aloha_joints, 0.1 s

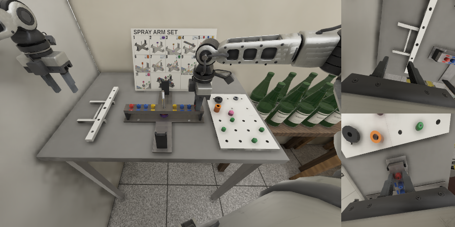R joints 100 55 -108 104 -87 79 -22, 441 -262 62, 0 0 -100, -94 35 0, 24. L joints 100 20 -101 47 103 -92 6, 599 195 148, 0 0 -100, -35 -94 0, 52. Torso joints 458. Base. Head -20 46. Camera 115 -27 418, 65 -24 -72, -34 -94 0
[1.754, 0.343, -1.767, 0.814, 1.789, -1.597, 0.099, 0.47, 1.741, 0.963, -1.879, 1.806, -1.513, 1.387, -0.390, 0.22, 0.458, 0.000, 0.000, 0.000, -0.349, 0.810]

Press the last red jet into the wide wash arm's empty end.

[1.754, 0.343, -1.767, 0.813, 1.789, -1.597, 0.098, 0.47, 1.759, 0.964, -1.866, 1.808, -1.497, 1.411, -0.390, 0.22, 0.458, 0.000, 0.000, 0.000, -0.349, 0.810]
